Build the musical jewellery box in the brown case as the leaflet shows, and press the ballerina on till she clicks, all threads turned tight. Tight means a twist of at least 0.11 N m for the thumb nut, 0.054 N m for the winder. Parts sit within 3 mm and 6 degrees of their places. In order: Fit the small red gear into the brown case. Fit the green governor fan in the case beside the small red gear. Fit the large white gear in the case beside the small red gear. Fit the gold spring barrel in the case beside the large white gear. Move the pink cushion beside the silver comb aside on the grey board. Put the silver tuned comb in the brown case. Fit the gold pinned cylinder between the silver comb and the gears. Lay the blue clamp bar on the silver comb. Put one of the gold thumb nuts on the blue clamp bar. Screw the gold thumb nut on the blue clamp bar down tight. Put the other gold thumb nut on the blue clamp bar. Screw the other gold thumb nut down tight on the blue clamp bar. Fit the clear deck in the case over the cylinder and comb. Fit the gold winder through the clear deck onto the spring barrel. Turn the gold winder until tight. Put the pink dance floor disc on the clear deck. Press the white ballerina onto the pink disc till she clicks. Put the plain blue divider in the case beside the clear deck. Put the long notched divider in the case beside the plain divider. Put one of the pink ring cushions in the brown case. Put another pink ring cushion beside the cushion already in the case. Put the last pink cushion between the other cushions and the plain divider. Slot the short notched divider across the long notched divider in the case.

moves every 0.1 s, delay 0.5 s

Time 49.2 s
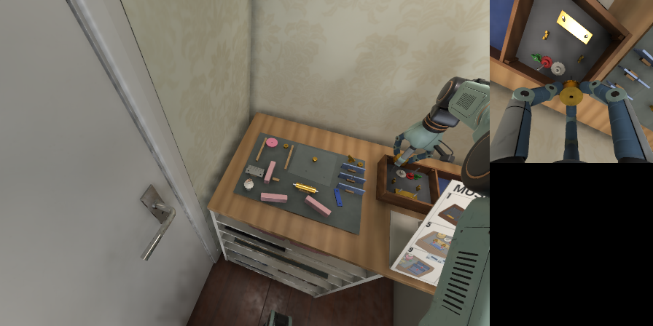C555 R633647359500600499405501531031t500477646i520511646m479512646e592556289

hold
hold
hold
hold
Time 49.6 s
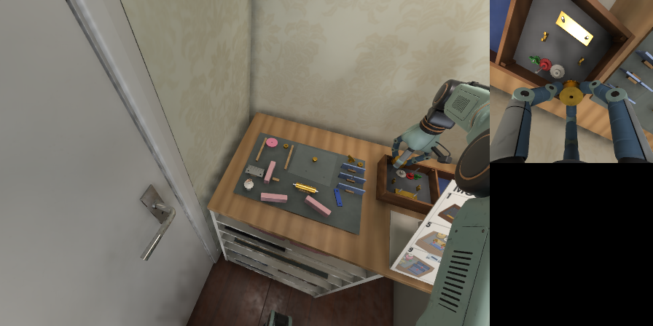C555 R633650359500600496405502531031t500477646i520511646m479512646e592558290

R500501500
R500502500
R500503500
R500502500
R500502500
R500503500
